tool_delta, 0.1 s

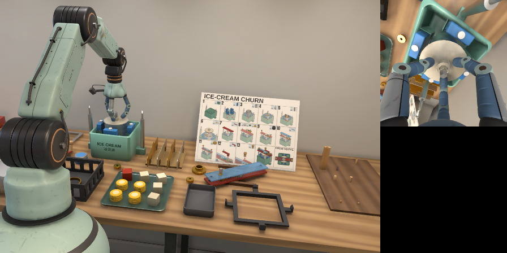R -288 512 1289, 0 100 0, 14 0 99, 40, tips 0 -28 147, 24 14 147, -24 14 146. Base. Camera 679, 2 39 92, 100 -5 0

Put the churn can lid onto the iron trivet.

R500500502500500500501t500500500i501499499m500500500 B500500500
